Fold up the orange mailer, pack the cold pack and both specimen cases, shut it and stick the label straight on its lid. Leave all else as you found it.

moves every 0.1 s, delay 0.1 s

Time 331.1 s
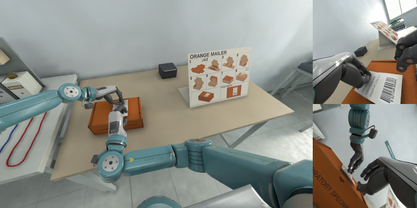C547 R466600326504567574481427566019t515528625i521562625m504562626e542600284 L455605350542591508452529417000t514459622i522450625m503453622e391554265 E486547

R515499521486491508500
R515500521486491508500
R515499521486491508500
R515499521485491508500
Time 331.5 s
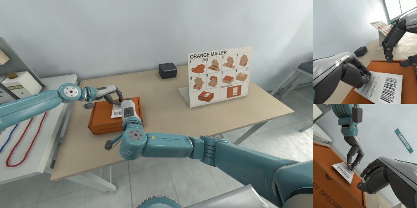C547 R472600334487580558480441578017t515531624i521562625m504562626e555600288 L455605350542591508452529417000t514459622i522450625m503453622e391554265 E486547

R514501520486492508500
R509508512492495505500 Lt499499500
R503516504497498502500e512501498 L498508498
R500518501 L499507491i499502499
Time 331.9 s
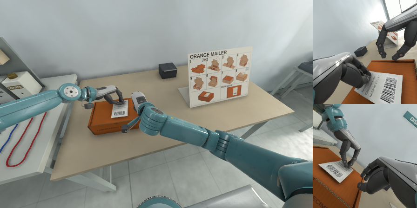C547 R477602339474587543476451584017t515531624i521562625m504562626e564599290 L455605350542591508452529417000t514459622i522450625m503453622e390554265 E486547

R500514501 L501506483
R500509500t500499501 L504506474m500499502
L505507470m501501501e487488488
Rt499495502 L504507470i500503500m501502500e488485489
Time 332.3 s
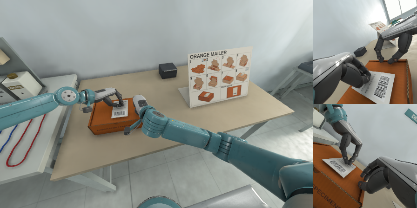C547 R477605339474586543477451584012t516536623i521562625m504562626e565600289 L456605343541591509452530417000t513459622i521450625m502448625e386549261 E486547

Rt499493502 L505507471e491484491
L510506474e497480498
Rt498491502 L515506480e503477505
R500507502t499491503 L517505494e508489511
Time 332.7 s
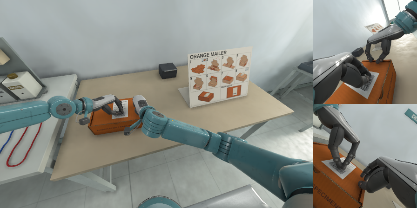C547 R477605339474586543477451584012t516536623i521562625m504562626e565600289 L460606332541591509452530417000t513459622i522451625m503449625e384541260 E486547

Rt498490503 L515505511m501501500e510507512
Rt498489503 L507504526t500498500e511523511
Rt498487502 L498504535e512530510
Rt498487502 L493504539e515530511
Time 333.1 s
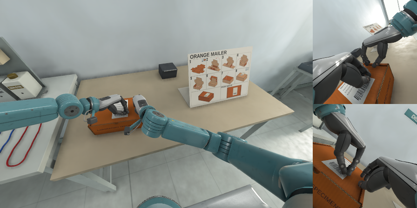C547 R477605340473586543477451584012t516536624i521562625m504562626e565600289 L464606338541591507452529417000t513460623i522451625m504452624e388547265 E486547

Rt498486502 L490505538e517526512
Rt498485503 L481505527e509520505
Rt498484503 L474506514t500498499e500515497
L479506505m499499501e497509495
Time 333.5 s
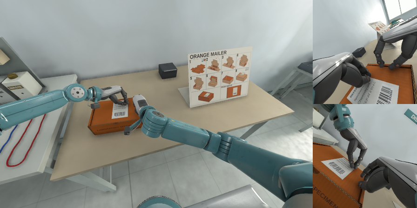C547 R477605340473586543477451584012t516535624i521562625m504562626e564600289 L459605351542591507452529417000t513460623i522451625m504451624e392555267 E486547

Rt497483502 L489506502e499504497
Rt497483502 L496507501499500500500e500502499
Rt497482502
Lm500501501
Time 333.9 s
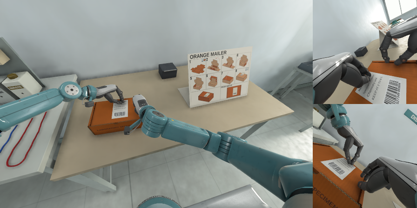C547 R477605340473586543477451584013t516534624i521562625m504562626e564600289 L455605352542590507452529417000t513459622i522451625m504451624e392555266 E486547

Rt497481502 L495507499t500498500
L485507493
Rt496481503 L477507485
Rt496481503 L483507473
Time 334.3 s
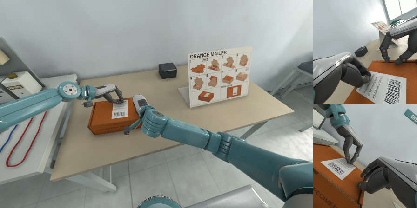C547 R476604340473586543477451584015t516533623i521562625m504562626e564599289 L452605350542590508452529417000t513459623i522451625m504449625e388555263 E486547

Rt496481503 L495507464
Rt496481502 L503507461e481488478
Rt496480502 L505507462e484486481
L505506469
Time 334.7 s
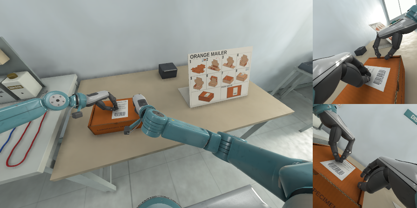C547 R476604340473586543477451584015t515532624i521562625m504562626e565599289 L451605336542591508452530417000t513459623i522451625m504449625e380551253 E486547

L504506477t501498499
L502505487
hold
Rt496479502 Lt501498500
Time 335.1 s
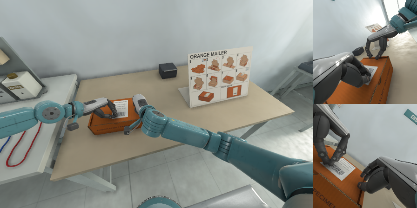C547 R476604340473586543477451584015t515532624i521562625m504562626e564599289 L452605329542591508452530417000t513459622i522451625m504449625e378548251 E486547

hold
R501508500t496475502i500504501m500504500 L500504498m501501499
R501502500t497468500i500509500m500509499 L499498498t501502500i500498500m500497499
R502493499t497463499i500511500m500511500 L497489498t500509500i501489501m500489500
R507483494t497466498m500508500 L488477497t500514501i500488500m500486501
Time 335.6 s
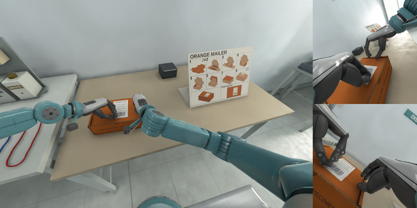C547 R477603340473586543477451584031t515523625i521568625m504568625e564599289 L452605328542591507452528417000t513460623i522449625m504448625e378547249 E486547

R514474489t498476497 L477471494t500512501i500486500m500488501
R524469487t499495499e513492506 L467472489t501507501i499491500
R531471486t501516501e520492505 L460476486
R533478486t502522502e523494501 L458482485
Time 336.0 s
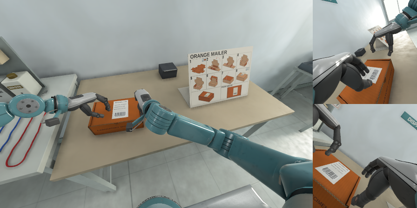C547 R485592335474587543477452584063t513496623i521574625m504574625e569596291 L440593324542591507452528417024t514473624i521434626m504434626e372545238 E486547

R530486488t502519501e523496498 L462487486
R519493493 L477493492
L492498498t501500500
L499501500
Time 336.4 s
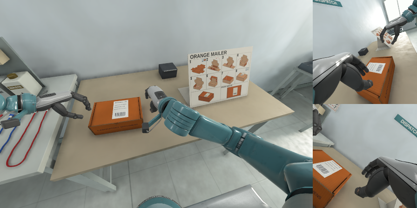C547 R495587331474587543477452584042t515518625i521574625m504574625e576596291 L428588320542591507452529417025t514474624i521434626m504434626e370544231 E486547

hold
hold
hold
hold
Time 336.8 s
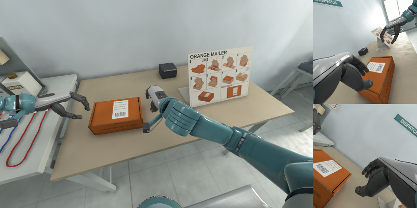C547 R495587331474587543477452584041t515518625i521574625m504574625e576595291 L427588320542591507452528417025t515474624i521434626m504434626e370544231 E486547

hold
hold
hold
hold
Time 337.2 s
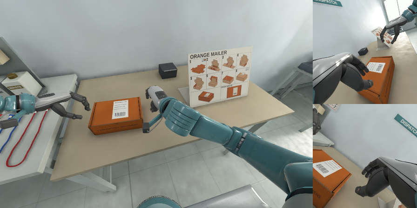C547 R495587331474587543477452584041t515518625i521574625m504574625e576595291 L428588320542591507452528417025t515474624i521434626m504434626e370544231 E486547

hold
hold
hold
hold
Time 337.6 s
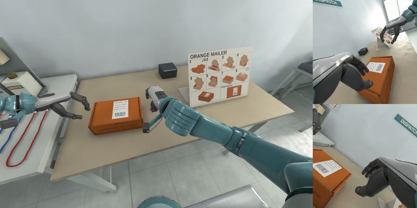C547 R495587331474587543477452584041t515518625i521574625m504574625e576595291 L428588320542591507452528417025t515474624i521434626m504434626e370544231 E486547

done
